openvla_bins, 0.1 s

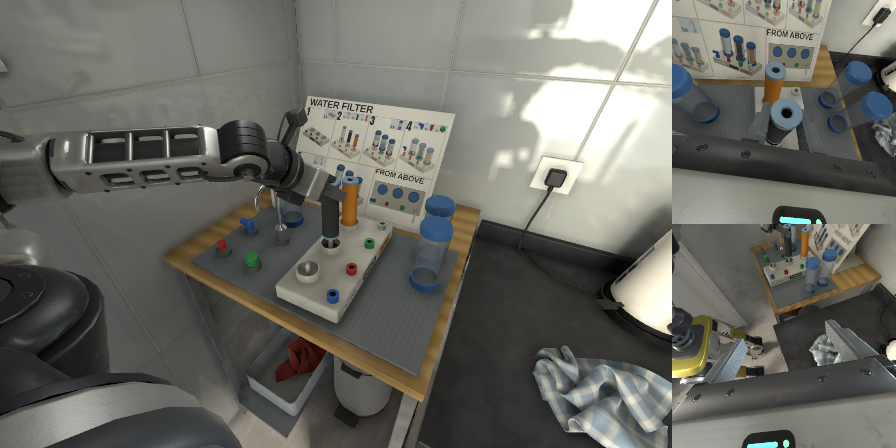R 371 78 118, -58 16 80, 65 -50 57, 110. L -9 -63 551, 54 16 83, 73 39 -55, 34. Base. Head 41 35. Camera 1309, 0 -82 -58

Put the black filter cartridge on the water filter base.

128 128 128 128 128 128 255 128 130 131 130 129 129 57 128 128 128 128 128
